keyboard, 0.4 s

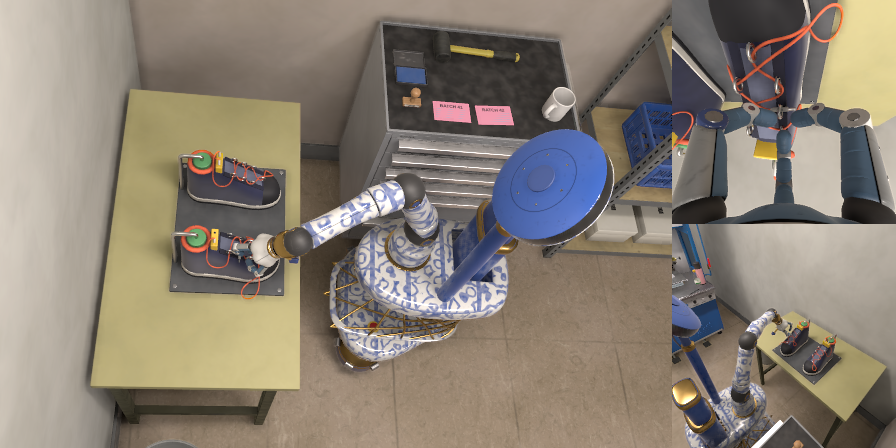R 44 1799 762, -50 85 17, -54 -15 -83, 19, tips 0 -18 133, 15 8 132, -15 9 133. Base. Camera 1962, 15 89 44, 99 -17 0

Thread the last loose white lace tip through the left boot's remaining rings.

> a1 f2 s4 i15 q24 l3
